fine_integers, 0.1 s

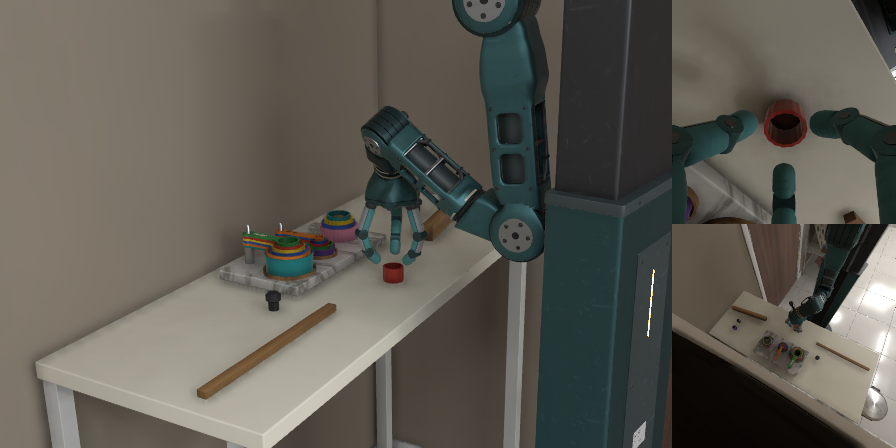R 290 -28 50, 1 0 -100, -49 87 0, 45, tips 0 -31 153, 26 15 153, -27 15 153. Base. Camera -588 1151 590, 62 -72 -31, -77 -64 -3
29046,-2772,5046,-7953,30337,-5,4499,0,-3121,15282,2647,1528,15261,-2650,1530,15260,0,0,0

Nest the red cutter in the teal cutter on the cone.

29024,-2707,3471,-7967,30335,-1,3507,0,-2774,15182,2298,1329,15161,-2301,1331,15159,-1,-3,0
